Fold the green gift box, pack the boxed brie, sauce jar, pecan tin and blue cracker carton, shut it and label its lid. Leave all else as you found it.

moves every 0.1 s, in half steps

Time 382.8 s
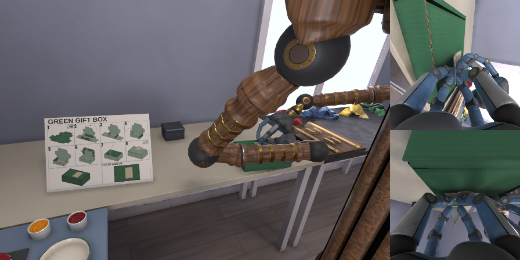C526 R594632501432572485465451420018t500483677i518500678m500521679r479500679e736553480 L600632481479546586424437514001t500509679i511499679m500489679r489499678e512599411

Rt500484507 Lt500501500i501500500m500499500r499500500
Rt500483507i513494505 Lt500501500i501500500m500499500r499500500
Ri514495505 Lt500502500i502500500m500499500r498500500
Rt500482507 Lt500502499i502501499m499498499r498500499
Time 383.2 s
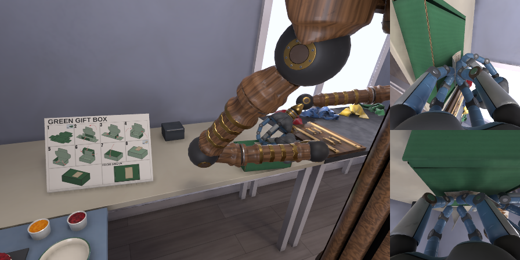C526 R594632501432572485466451420018t500483677i518499677m500521679r479500679e736553480 L600631481479545586424437514006t500512679i513499679m501486680r487499679e512599412

Rt500481508i514495506 Lt500506499i506501499m499495499r495500499
Rt500481508i515495506 Lt500511500i513501500m499489499r490501500
Rt500480508i515496506 Lt500515501i520502500m499482499r485501501
Rt500480508i516496506 Lt500514501i524503500m498478499r485501501
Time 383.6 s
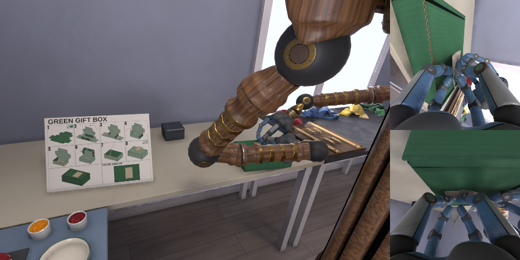C526 R594632501432572485466451420019t500482678i519499678m500521679r479500679e736553480 L600631482479545587424437514024t500523679i519498677m500479677r478500678e511599412

Rt500479508 Lt500509500i525504501m499479500
Rt500479508i516496506 Li523502501m501481501
L497508492i522501503m503484503
Rt500479508 Li520500504m504485505
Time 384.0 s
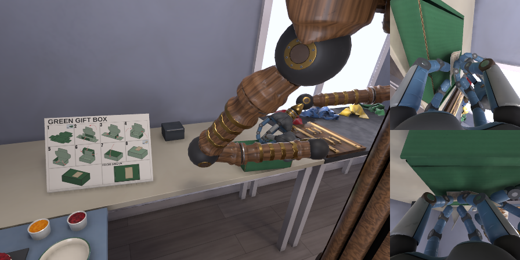C526 R593632500432572485466450420020t500481678i521501679m500521679r479500679e736553480 L600630482479546586423438515044t500531679i530502675m497468674r468500679e511599412

Li519499505
L499510493m505488505
Rt500479508i515494506 Li518498506m505489505
L499508496i518498506m506491505
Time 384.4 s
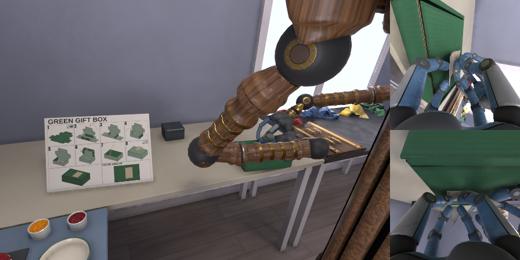C526 R593632500432571485466450420020t500481678i521501679m500521679r479500679e736554480 L600629482479547586423438515048t500531679i534503677m497464678r468500679e511599411

L499508496
L499508496i513495505m506495503
L499506496i511495504m506497502
Rt500478507i515493505 L496504496i509494503m506498501
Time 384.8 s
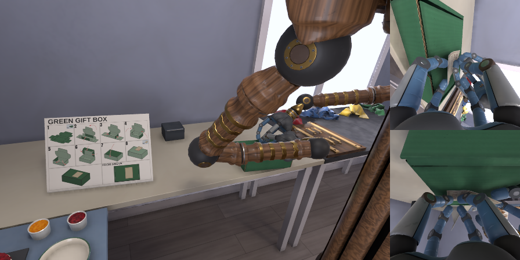C526 R593632500432571485466450420020t500481678i520501679m500521679r479500679e736554480 L600629482479546586423438515051t500531679i539503681m499461681r468500679e512599412

L496504496i507493502m506500501
L499504496i505494501m505502500
Rt500479508 L499502496i504494501m504503499
Rt500480508i516494506 L499500496i502494501m503503499
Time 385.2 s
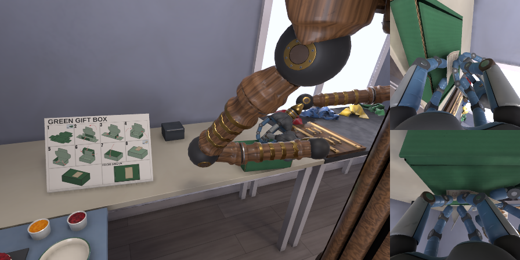C526 R593632500432571484466450420021t500480677i520500679m500521679r479500679e736554480 L600629482479546586424437514049t500531679i540500681m503463681r468500679e511599412

Rt500494503i502499501m500497499r503500499 L499500496i501495500m501503498
Rt500502499i494500497m500492496r508500496 Li499496500m498503499
Rt500505498i490500495m500490495r511500495 L500498494i498496499m496504499
Rr508500496 L503498486i498497499
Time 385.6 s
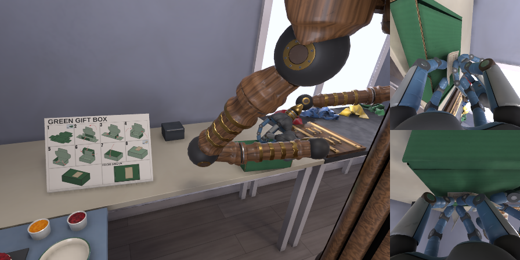C526 R593633501432572485466451420009t500486674i514502676m500514676r486500676e736554480 L600628481479546586424437514046t500531679i537498681m502466680r468500679e511599412

L504498479i498498499m498502499
Rt500497503i499499500m500499500r501500500 L504498476i498499499
Rt500496503i501499501m500501501r499500501 L504498476i499500500
Rt500495503i503499501m500502501r498500501 L504500479i498502499
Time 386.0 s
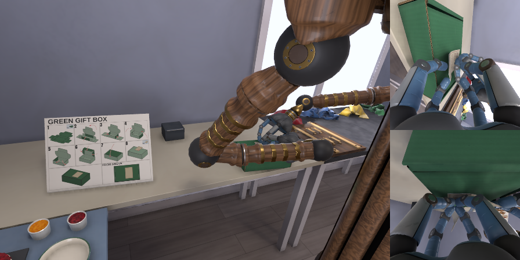C526 R594634501432572485466451420006t500488674i512501675m499513675r487500676e736554480 L601628477479545586424437514043t500531679i535497680m500469679r468500679e512599412

Rt500495503i504499502m501503501r497500501 L503500480i497503499
Rt500494503i505499502m501504501r496500501 L501498487
Rt500494504i505499503m500503502r496500502 L500498494
Rm500503502 Li499501500
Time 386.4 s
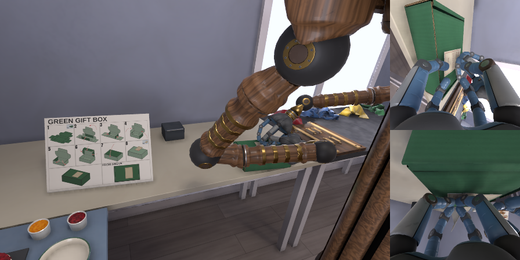C526 R594633501432572485466451420010t500487674i513501675m500517677r483500677e736554480 L602628474479545586424437514043t500531679i532499679m500469679r468500679e513600411

Rt500493504i506499503r498500501
hold
Rm500501500
L499502499
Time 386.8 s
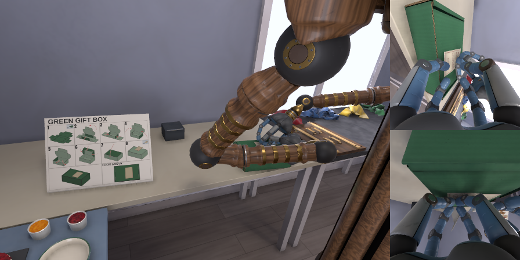C526 R594633501432572485466451420012t500487675i514501675m500518678r481500678e736554480 L602628475479545586424437514043t500531679i532500679m500469679r468500679e513600411

hold
Rr499500500
hold
hold
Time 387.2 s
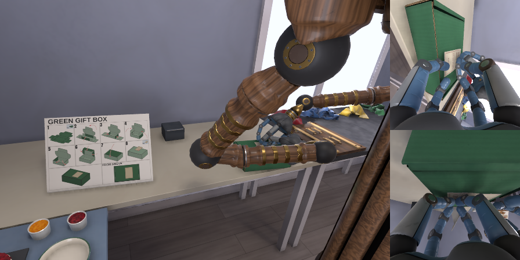C526 R594633501432572485466451420012t500487675i514501675m500519678r481500678e736554480 L602628475479545586424437514043t500531679i532500679m500469679r468500679e513600411

L500484486t500495500i495500500m500505500r506500500e503514477
L501470476499500499500i490500500e503522460
L490472482493504490500t500495500i495500500m500505500r506500500e479506470
Ri506499503 L477482491487508482500t500495500i495500500m500505500r506500500e445482481
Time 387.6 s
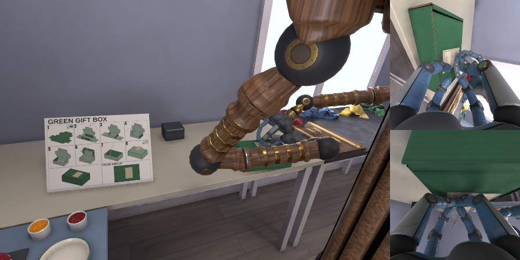C526 R594633501432572485466451420013t500487675i514501675m500519678r481500678e736554480 L601624471481548585422440517034t500527679i525500679m500473679r473500679e511602405

L466494503483512477500t500495500i497500500m500505500e422468481
L462500507479514476500t500497499i495500498m500504498r505500498e414460476
L462502510477514474500t500491495i484500493m500514493r515500492
L462500510479514473500t500499500i499500500m500501500r501500500
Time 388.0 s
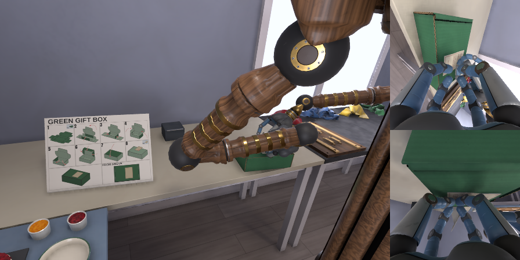C526 R594633501432572485466451420013t500487675i514501675m500519678r481500678e736554480 L594624473499562578415459532021t500521677i519500677m500480677r481500677e494594400

L462502510479514473500i503500502
L462502510477514474500t500504503
L462502510477514474500
L463500511477514472500
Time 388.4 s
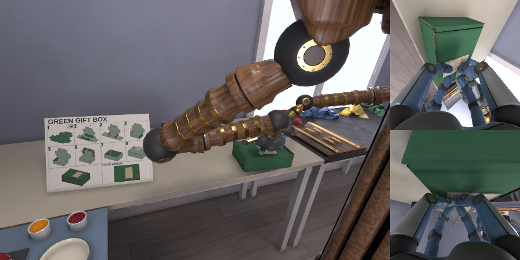C526 R594633501432572485466451420013t500487675i514501675m500519678r481500678e736554479 L587625475519572566413482546024t500522679i521500679m500478678r479500679e476582392

L462500513477514472500
L462502513479516473500
L462502513479516473500e442410493
L463502514477514474500e448406504
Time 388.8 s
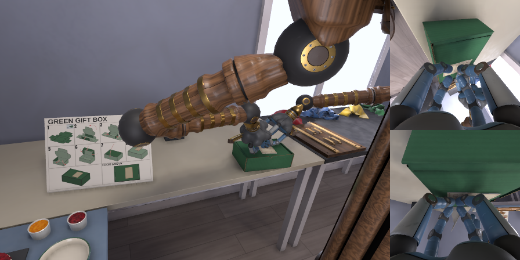C526 R594633501432572485466451420013t500487675i514501675m500519678r481500678e736554479 L580625477541576550417508555024t500522679i521500679m500478679r479500679e462565388

L465502513477514474500
L467500513480514474500
L473500513483512477500
L476500513486508483500
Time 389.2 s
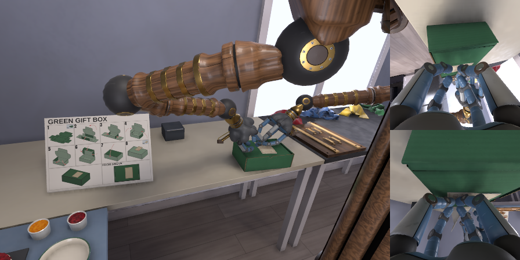C526 R594633501432572485466451420013t500487675i514501675m500519678r481500678e736554479 L574626479559573534426531560024t500522679i521500679m500478679r479500679e454543393

L479500510489508486500e494438534
L479500510489508486500e499470518
L477502511487508484500e501510499
L476502513486508483500e506548480
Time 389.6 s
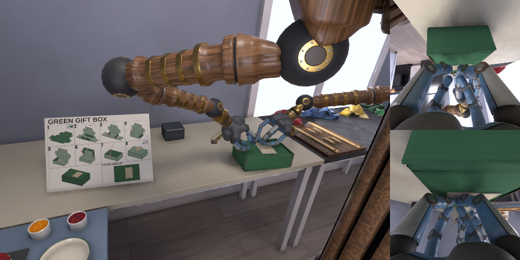C526 R594633501432572485466451420013t500487675i514501675m500519678r481500678e736554479 L569626481568569524434544560024t500522679i521500679m500478679r479500679e453535397

L483508508486508483500e511566477
L492526503492506489500e514560486
L497538500e514546494
L500532497e510528499
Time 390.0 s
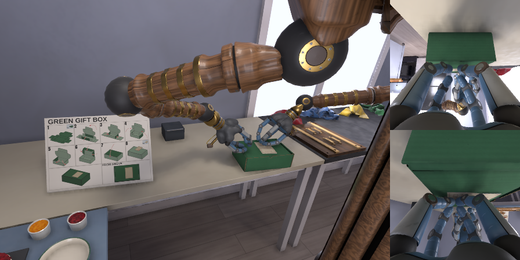C526 R594633501432572485466451420013t500487675i514501675m500519678r481500678e736554479 L566631482575564517440554559024t500522679i521500679m500478679r479500679e455547393

L500518497e506512503
L500510497
Lt500503501i503503501
Lt500504502i504504502
Lt500505502i505504502
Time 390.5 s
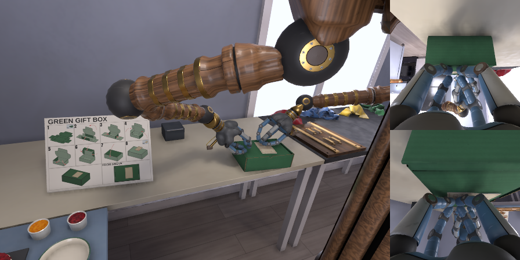C526 R594633501432572485466451420013t500487675i514501675m500519678r481500678e736554479 L566633482575564517440554560021t500519677i519497677m500478679r479500679e456548393

R501506493 Li506505503
R503504483 Lt500506503
R506502472 Lt500507503i507506503
R509502463
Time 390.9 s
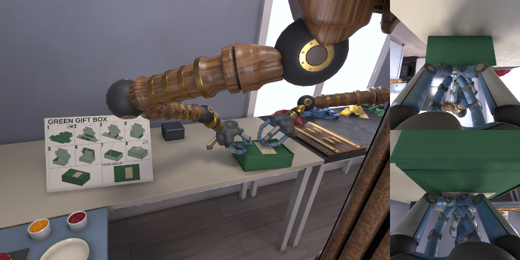C526 R594633497432572485466451420014t500485676i515500676m500519678r481500678e738554478 L566633482575564517440554559021t500519677i519498677m500478679r479500679e456548393

R510502456 Lt500508504i508507504
R511502455 Li509507504
R510502456 Lt500509504
R507504456 Li510507504
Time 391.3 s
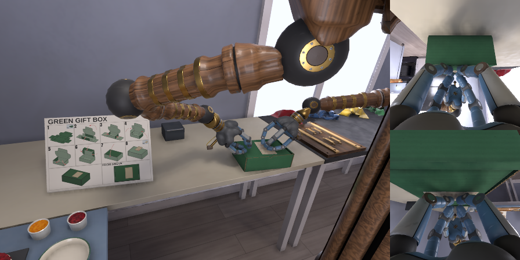C526 R597633488432572485466451420016t500484677i517500677m500519678r481500678e741554474 L566632482575564517440554559022t500520678i519499678m500478679r479500679e456548393

R497502460i502500501 Lt500509504
R480502472 Li511507504
R469504489 Lt500510504i511507504
R470504510r501500500 Li512507504
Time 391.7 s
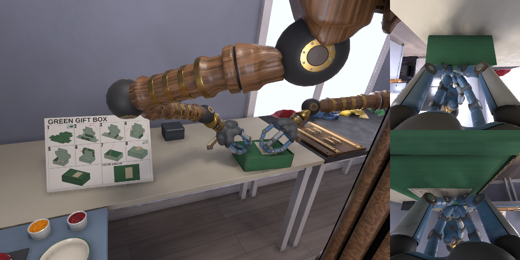C526 R592633484432572485466451420016t500484676i518501677m500519678r481500678e740557474 L567632482575564517440554559023t500520678i519499678m500478679r479500679e456548393

R477504525
R484502535 Lt500510504i513507505
R489504540
R490504541 Lt500511504i514507505
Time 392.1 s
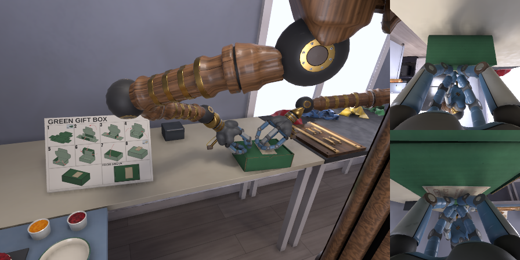C526 R589633492432572484466450420014t500485676i518502677m500519678r481500678e735557479 L567632482575564517440554559023t500521678i519500678m500478679r479500679e456548393

R496504541r499500500
R506504537 Lt500511505
R518504530 Li515507506
R531504520
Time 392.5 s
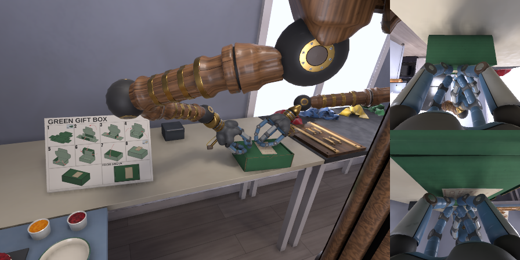C526 R591633499432572484466450420013t500486675i517503677m500519678r481500678e734556480 L567632482575564517440554559023t500521678i520500678m500478679r479500679e456548393

R540504514 Li516507506
R544504510
R541504502 Lt500511505i516507506
R531504486 Li517507506
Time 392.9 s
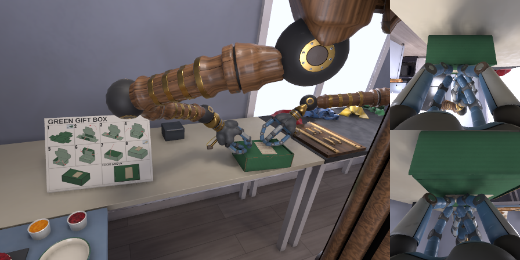C526 R599633500432572485466451420014t500486676i516502677m500519678r480500678e740555475 L567632482575564517440554559023t500521679i520500678m500478679r479500679e456548393

R521504470
R517504460 Lt500512504i517507506
R513504456 Li518507506
R510504456
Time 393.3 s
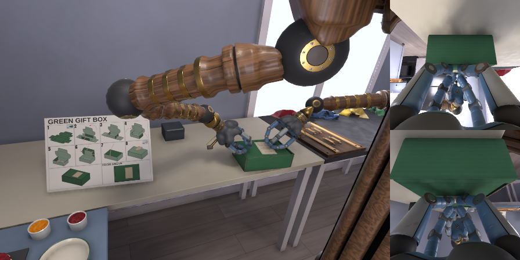C526 R602633492432572485466451420015t500484676i517501677m500519678r480500678e745555471 L567632482575564517440554559024t500522679i520500678m500478679r479500679e456548393

R509504460
R509504466
R506504475 Li519507506
R503504486r501500500
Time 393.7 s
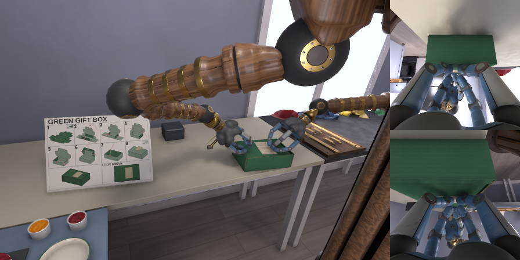C526 R604633486432572485466451420015t500484676i517501677m500519678r480500678e748555467 L567632482575564517440554559024t500522679i520500678m500478679r479500679e456548393

hold
hold
R500482494m500501500r499500500 Li520506507
R504462496t500492503i507499502m500505501r495500501 L500508497t500510505
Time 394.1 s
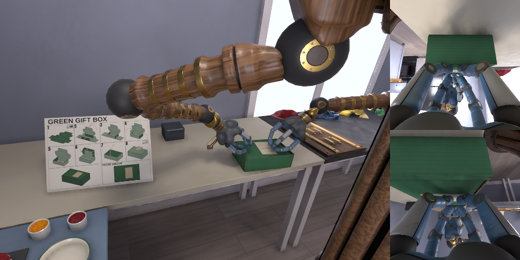C526 R604631486432572485466451420019t500481678i519500678m500519678r481500678e748555467 L567632482575564517440554559025t500522679i521500678m500478679r479500679e456548393

R528452503t500489501i511500501m500510501r490500501 L500492497
R555452507500500500500t500489501i512500501m500511501r488500501 L496474496i520506506
R575458510t500492500m500509500 L477458489t500505502e484474482
R585462509m500505500 L458446483t500496498i507502501e479468465
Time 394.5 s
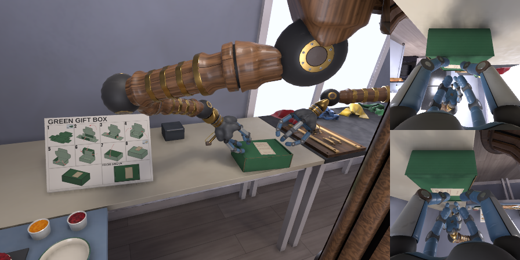C526 R617621488432572485465451420042t500469679i530500679m500530679r469500679e757546461 L563625481574565517440554559034t500531683i539506684m500478679r479500679e454544391

R588464509 L439446479t500492496i492497498e479474450
R588468512 L429454474t500492496i485495495e480480441
R588470512 L424458474t500495498i485495495e482482439
R586470513 L425460476i490497496e486484443
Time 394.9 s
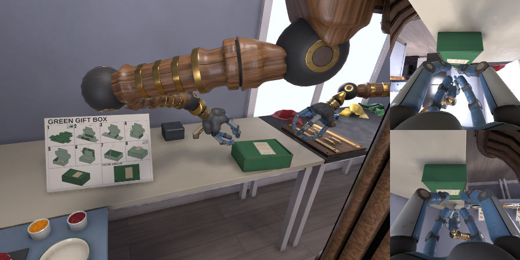C526 R637613491432572486465451420044t500468679i531500679m500532679r468500679e768537446 L547615476574565517440553559025t500522679i525501680m500478679r479500679e449537378

R572474510 L438466480e490488453
R554480509 L453474484e494488472
R530490504 L475486491
hold
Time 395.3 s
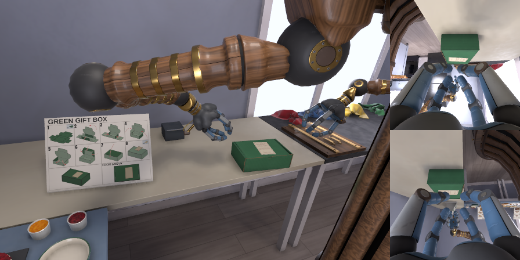C526 R647610492432572485465451420044t500468679i531500679m500532679r468500679e772534438 L539610473575564517440554559024t500522679i522500679m500478679r479500679e447534370

R500500500
hold
hold
hold
hold
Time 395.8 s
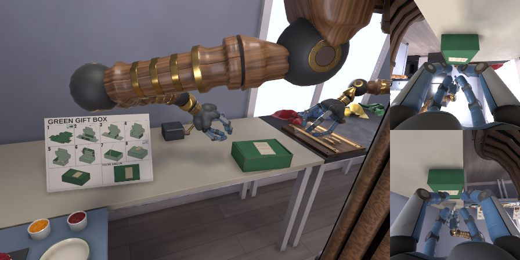C526 R647610493432572485466451420044t500468679i531500679m500532679r468500679e772534438 L539610474575564517440554559024t500522679i522500679m500478679r479500679e447534370

L501498496
hold
hold
hold
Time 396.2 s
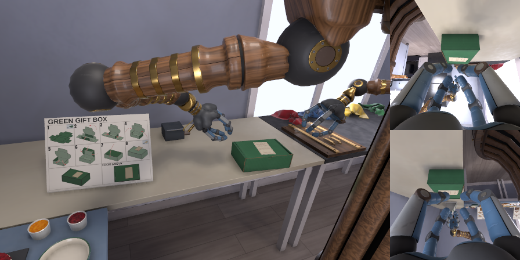C526 R647610493432572485466451420044t500468679i531500679m500532679r468500679e772534438 L539610473575564517440554559024t500522679i522500679m500478679r479500679e447534370

hold
hold
hold
hold
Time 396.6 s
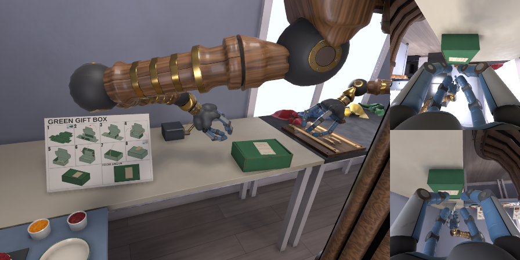C526 R647610493432572485466451420044t500468679i531500679m500532679r468500679e772534438 L539610473575564517440554559024t500522679i522500679m500478679r479500679e447534370

hold
hold
hold
hold
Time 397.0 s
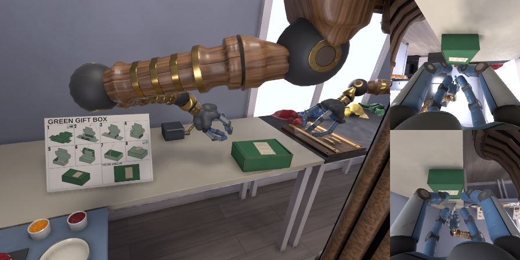C526 R647610493432572485466451420044t500468679i531500679m500532679r468500679e772534438 L539610473575564517440554559024t500522679i522500679m500478679r479500679e447534370

done
